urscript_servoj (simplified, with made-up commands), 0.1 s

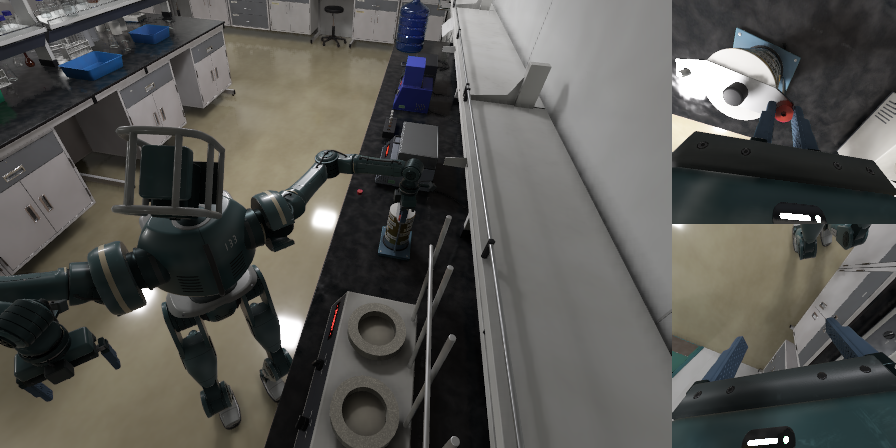R joints 6 114 27 126 -51 100 -135, 273 -314 343, 0 0 -100, 0 100 0, 110. L joints 84 123 -76 87 92 -99 -161, 127 688 212, 0 1 -100, 81 -58 0, 23. Torso joints 427. Base. Camera 784 -65 1070, -60 41 -69, 54 84 4
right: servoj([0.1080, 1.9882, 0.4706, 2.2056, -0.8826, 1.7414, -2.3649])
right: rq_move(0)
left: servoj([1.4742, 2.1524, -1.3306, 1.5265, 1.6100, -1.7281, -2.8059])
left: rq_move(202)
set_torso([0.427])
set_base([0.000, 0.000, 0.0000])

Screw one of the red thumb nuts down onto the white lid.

right: servoj([0.1084, 1.9865, 0.4692, 2.2048, -0.8842, 1.7424, -2.3661])
left: servoj([1.4726, 2.1551, -1.3298, 1.5358, 1.6134, -1.7264, -2.9091])
left: rq_move(254)
set_base([0.000, 0.000, 0.0001])
